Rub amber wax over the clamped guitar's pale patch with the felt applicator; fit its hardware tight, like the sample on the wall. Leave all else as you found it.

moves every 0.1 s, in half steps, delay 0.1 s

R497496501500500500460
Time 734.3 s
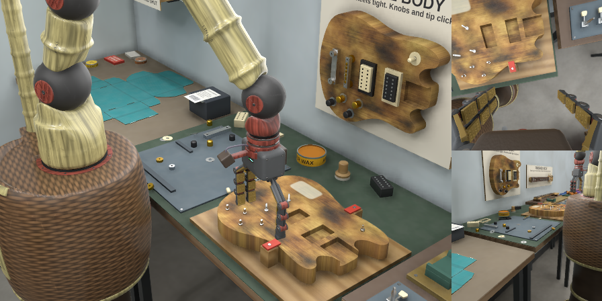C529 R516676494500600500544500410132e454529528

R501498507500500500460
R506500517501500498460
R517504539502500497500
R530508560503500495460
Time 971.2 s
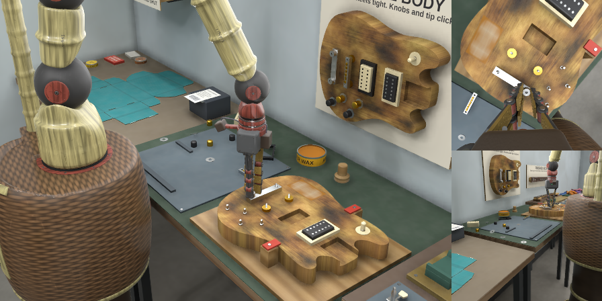C529 R513697557500600500458500409015e460538557

R498496499498612499500
R498496499498610499500
R498496499500610500500
R499496497500612500500
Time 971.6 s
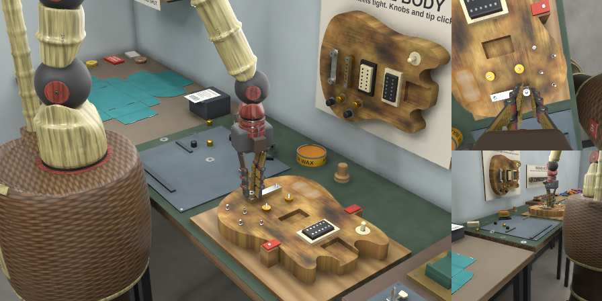C529 R513697557500600500405500470015e460538556

R499496497498612499500
R499496497498612499500
R499496497498612499500
R499496497498610499500
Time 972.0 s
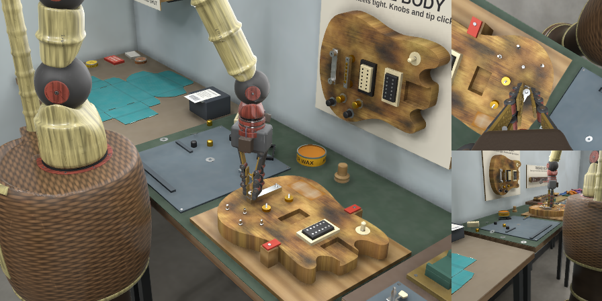C529 R513697558500600500414500551015e460538556

R499496497498606499512
R499496497498588499500
R499496497500560500500
R499496497500512500500
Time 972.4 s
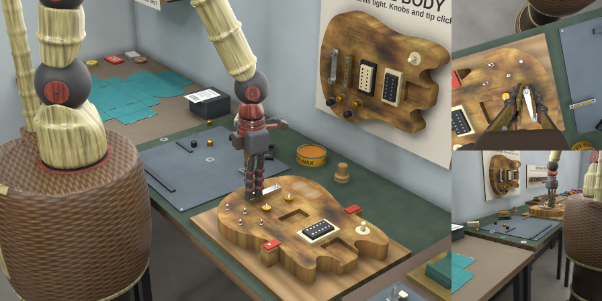C529 R513697558500600501468499595015e460538556

R498496499498464499500
R497498501498424499500
R497498501500400500500
R497498501500390500500
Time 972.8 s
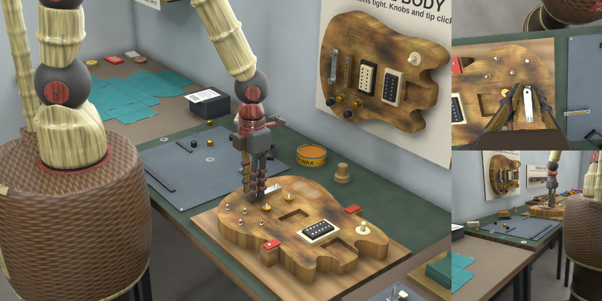C529 R514697557500600500438500578027e460538556

R497498498500390500500
R497498498500390500500
R497496498500388500500
R497496501500388500500
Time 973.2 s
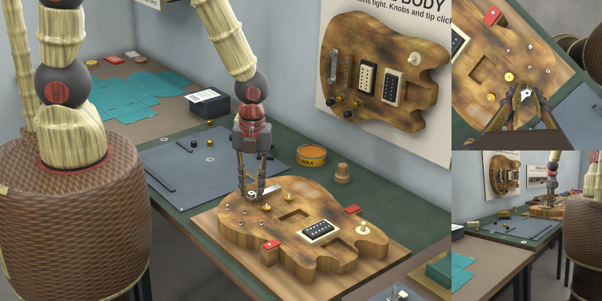C529 R514697557500600500400500507027e460538556

R497496501500390500500
R498498499500390500500
R498498499502388501500
R498498499502388501500
